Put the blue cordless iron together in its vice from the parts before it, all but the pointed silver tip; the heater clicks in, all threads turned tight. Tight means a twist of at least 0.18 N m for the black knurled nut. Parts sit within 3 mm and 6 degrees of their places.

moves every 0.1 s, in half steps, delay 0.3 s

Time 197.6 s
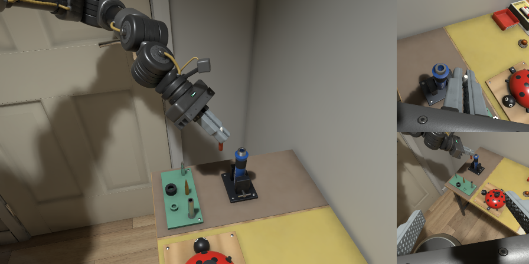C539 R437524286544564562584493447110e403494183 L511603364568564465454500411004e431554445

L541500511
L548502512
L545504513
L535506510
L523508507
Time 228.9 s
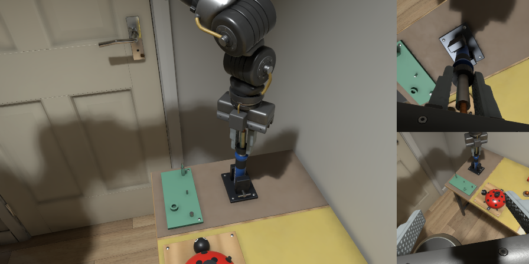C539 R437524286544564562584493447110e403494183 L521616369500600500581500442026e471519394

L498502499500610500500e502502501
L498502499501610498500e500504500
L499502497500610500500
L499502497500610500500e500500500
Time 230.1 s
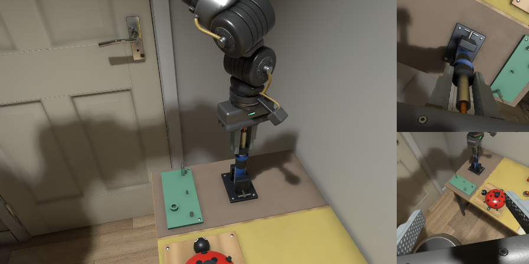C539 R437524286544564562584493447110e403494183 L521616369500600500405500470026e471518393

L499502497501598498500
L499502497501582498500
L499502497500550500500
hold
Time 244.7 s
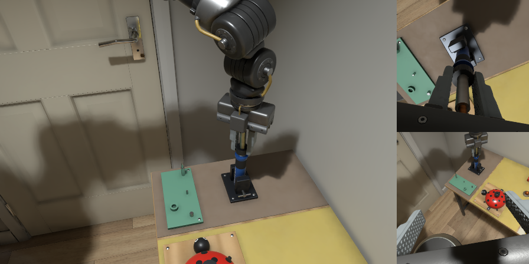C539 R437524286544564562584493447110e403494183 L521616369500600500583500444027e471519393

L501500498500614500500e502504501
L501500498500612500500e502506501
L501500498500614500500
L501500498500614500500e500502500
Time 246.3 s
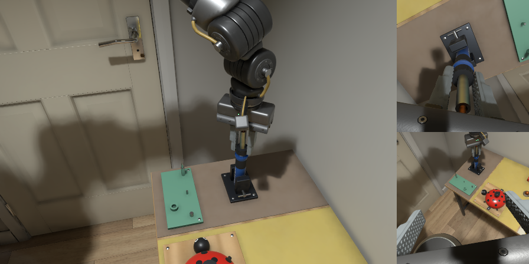C539 R437524286544564562584493447110e403494183 L521616369500600500414500551027e471515391

hold
L501500498500498500510
L501500498500498500509
hold
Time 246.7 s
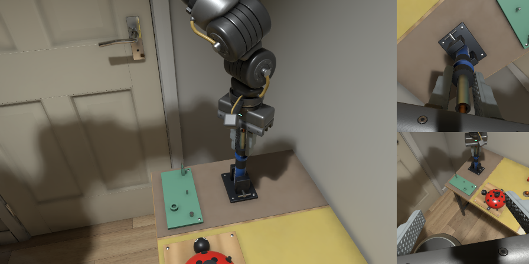C539 R437524286544564562584493447110e403494183 L521616369500600500423500564027e471514391

hold
L498500499500494500500
L497500501500468500500
L499500502500438500500
L499500502500412500500
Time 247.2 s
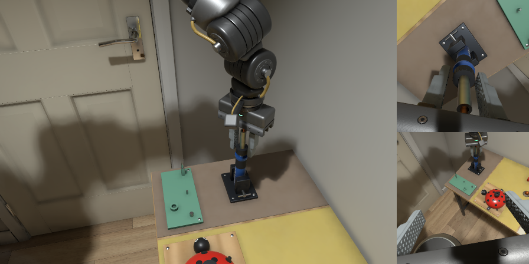C539 R437524286544564562584493447110e403494183 L521616369500600500423500564036e471514390

L500500500500398500500
L500500500500390500500
L500500500500388500500
L500498500500386500500
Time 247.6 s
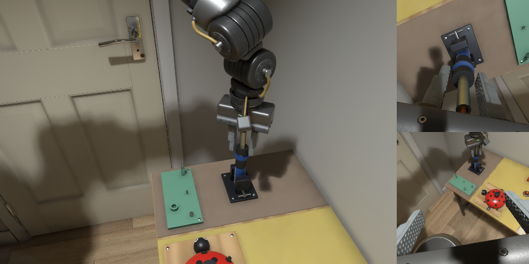C539 R437524286544564562584493447110e403494183 L521616369500600500405500532036e471516392

L499500502500388500500
L499500502500388500500
L499500502500388500500
L500500500500388500500
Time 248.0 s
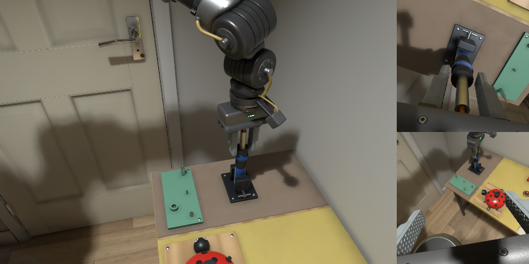C539 R437524286544564562584493447110e403494183 L521616369500600500409500458036e471521393

L500500500500388500500e497512501
L500500500500388500500
L500498500498388499500e500500504
L498500499498388499500e500496504
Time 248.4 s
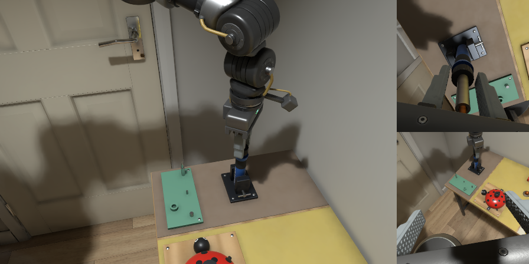C539 R437524286544564562584493447110e403494183 L521616369500600500465500406036e470525395

L500500500500388500500
L499500497500388500500e501500498
L501500498500388500500
L500498500500388500500e500496500
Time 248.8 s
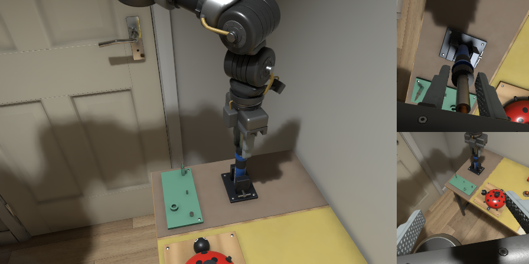C539 R437524286544564562584493447110e403494183 L521616369500600500540500408036e470525395

L499500502499388502500e499494497
L498500499500388500500
L500500500500388500500e498502499
L500500500500388500500e501500498
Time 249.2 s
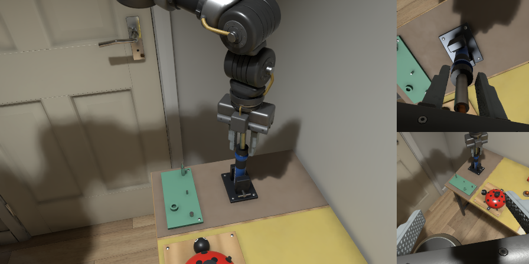C539 R437524286544564562584494447110e403494183 L521616369500600500593500462036e470526395

L500498500500388500500e501496498
L498498499498388499500e501498503
L500500500498388499500
L499500502500386500500e500500500
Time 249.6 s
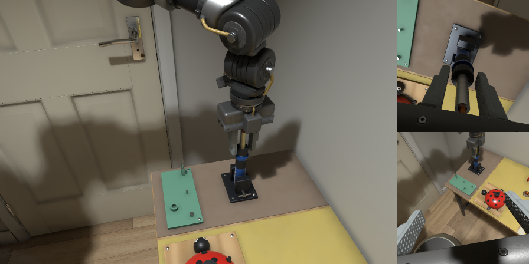C539 R437524286544564562584493447110e403494183 L521617369500600500593500537036e470526395

L499502502499390502500
L500498500500402500500e503492499
L500498500500416500500
L498500499500448500500
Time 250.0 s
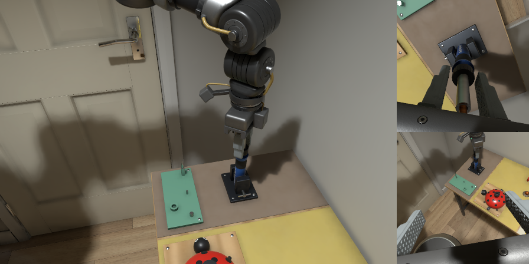C539 R437524286544564562584493447110e403494183 L521617369500600500540500592036e470526395

hold
hold
L500500500500500500464
hold
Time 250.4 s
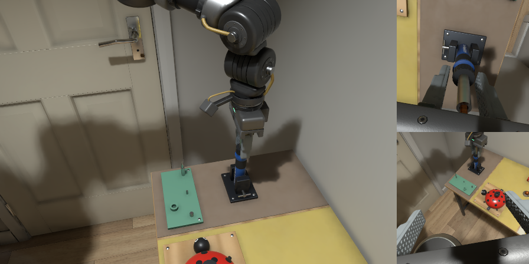C539 R437524286544564562584493447110e403494183 L521616369500600500485500599036e470526395

hold
hold
L501498498500506500500
L501500498500532500500
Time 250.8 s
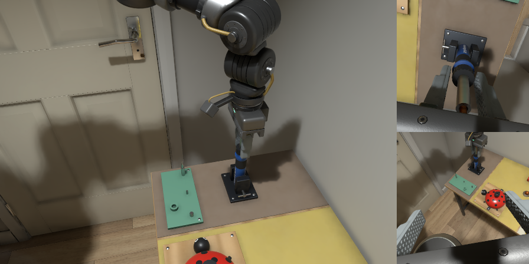C539 R437524286544564562584493447110e403494183 L521617369500600500483500599027e470526395

L501500498500564500500
L501500498500592500500
L500500500500610500500e501478498
L500500500500618500500
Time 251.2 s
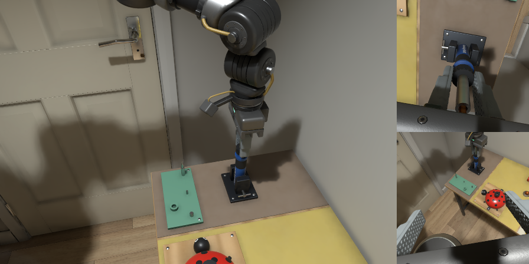C539 R437524286544564562584493447110e403494183 L521617369500600500491500600027e470526394

L500500500500620500500
L500500500500620500500
L500500500500618500500
L500500500500618500500e502488496
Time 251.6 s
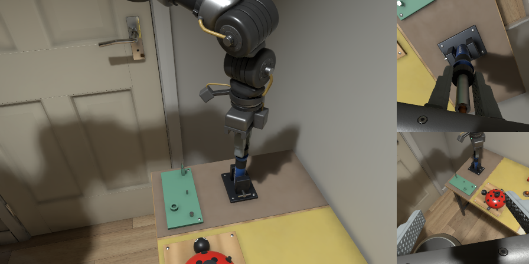C539 R437524286544564562584493447110e403494183 L521617369500600500557500582027e471522394

L501500498500618500500e502494496
L501500498500618500500e501500498
L501500498500620500500e501502498
L501500498500620500500
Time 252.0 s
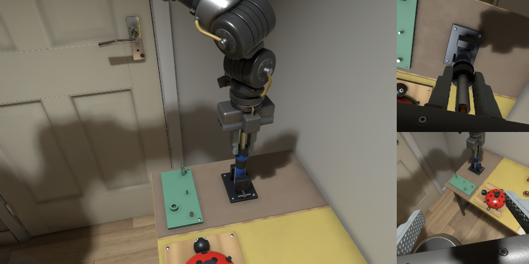C539 R437524286544564562584493447110e403494183 L521617369500600500599500514027e471519393

L501498498500620500500e501500498
L501498498501618498500e499500502
L501498498501618498500e499502502
L501498498501618498500e500500500
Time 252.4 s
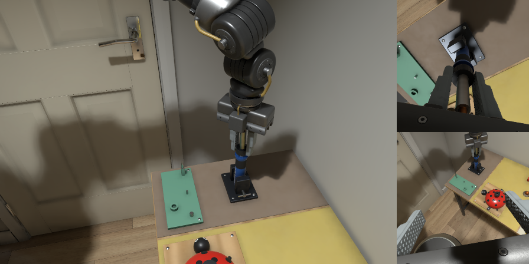C539 R437524286544564562584493447110e403494183 L521617369500600500578500438027e471519393

L501498498501620498500e500498500
L501498498501620498500e497502501
L501498498500618500500e501500498
L501498498500606500500e502498496
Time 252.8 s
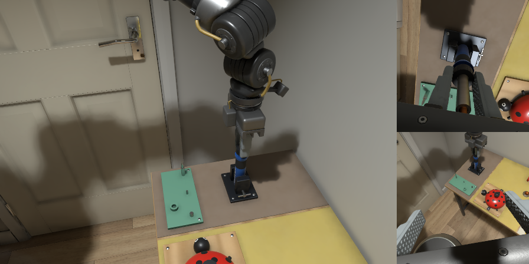C539 R437524286544564562584493447110e403494183 L521617369500600500509500400027e471519393

L501498498501594498500e500500500
L501498498501594498500
L498500499500600500500e500498500
L499500502500606500500e500500500
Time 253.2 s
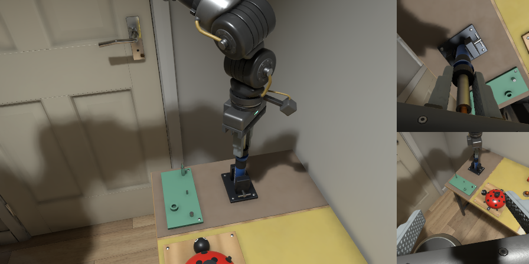C539 R437524286544564562584493447110e403494183 L521617369500600500435500424027e471519393

L499500502500602500500e501506503
L499500502501568498500
L500500500501530498500
hold
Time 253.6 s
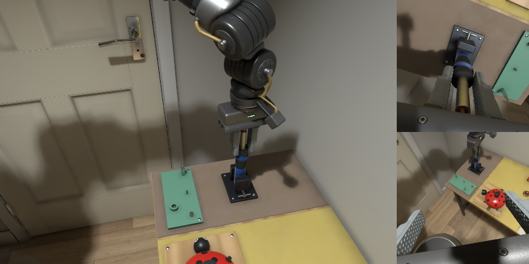C539 R437524286544564562584494447110e403494183 L521617369500600499402500479028e471519393

L500500500
hold
L500500500500516500500
L500500500500542500500
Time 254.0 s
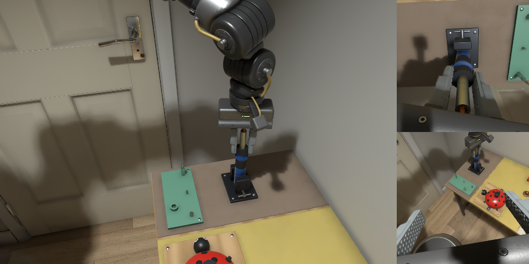C539 R437524286544564562584493447110e403494183 L521617369500600500400500508026e471519393

L500500500500564500500
L499500502502570501500
L500500500500556500500
L500500500500530500500
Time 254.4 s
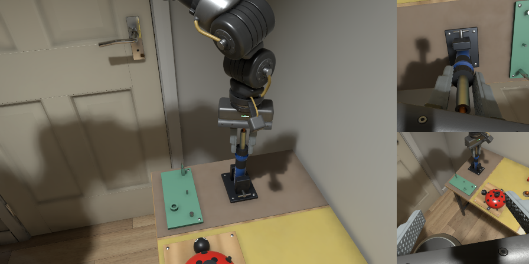C539 R437524286544564562584493447110e403494183 L521617369500600499402500519027e471518393

L502500501500510500500
hold
hold
L502500501501502498510
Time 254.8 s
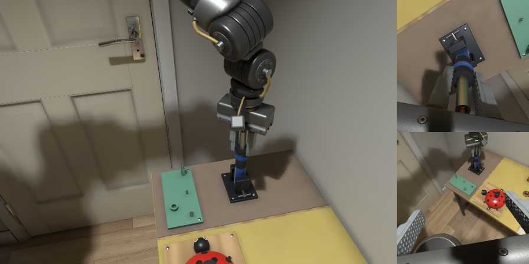C539 R437524286544564562584493447110e403494183 L521617369500600500415500552027e471517392

L502500501501502498509
hold
hold
L499500502500500500500
hold
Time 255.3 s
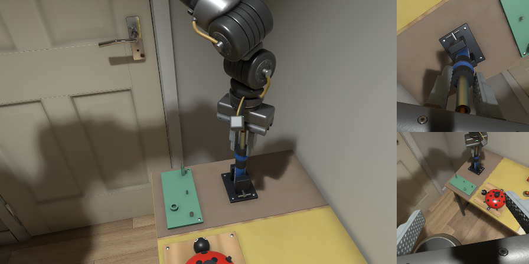C539 R437524286544564562584493447110e403494183 L521617369500600500415500553035e471516392

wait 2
L500500500500478500500
L500500500500456500500
L498500499500444500500
L500498500500446500500
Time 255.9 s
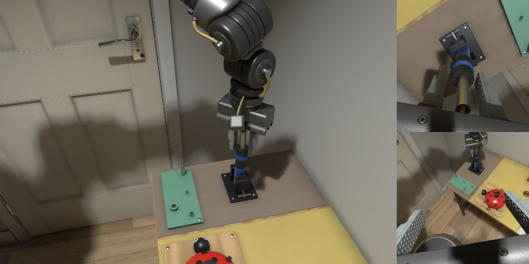C539 R437524286544564562584493447110e403494183 L521617369500600500415500552035e471516392

L500498500500464500500
L500500500500484500500
hold
L498500499500500500464
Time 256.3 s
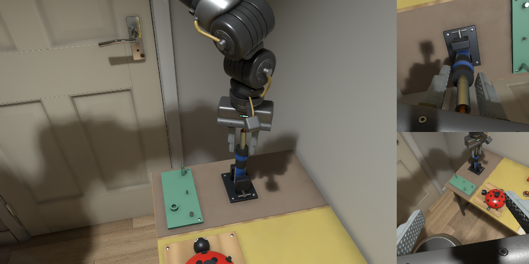C539 R437524286544564562584493447110e403494183 L521617369500600500402500519035e471518393

hold
hold
hold
L500500500500502500500
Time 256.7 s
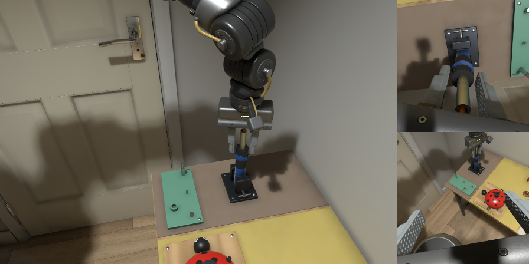C539 R437524286544564562584493447110e403494183 L521617369500600500401500516033e471519393

L500500500500510500500
L500500500500518500500
L500500500500528500500
L500500500500532500500
L500500500500532500500
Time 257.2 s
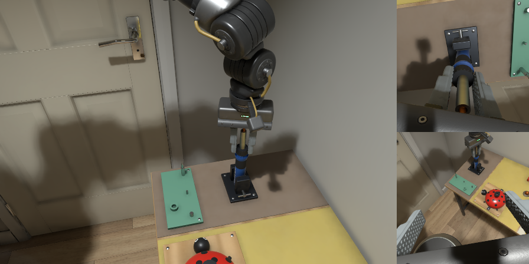C539 R437524286544564562584493447110e403494183 L521617369500600500401500517027e471519393

L500500500500530500500
L498500499500530500500
L500500500500530500500
L500500500500528500500
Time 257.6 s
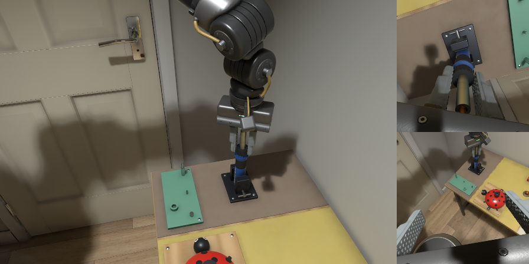C539 R437524286544564562584493447110e403494183 L521617369500600500406500535027e471518392

L500500500500526500500
L500500500500520500500
L500500500500516500500
L500500500500512500500
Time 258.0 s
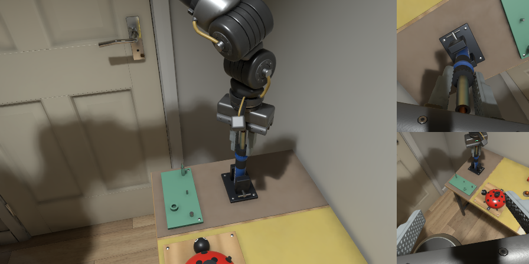C539 R437524286544564562584493447110e403494183 L521617369500600500415500552027e471517392

hold
hold
L500500500500502500519
hold
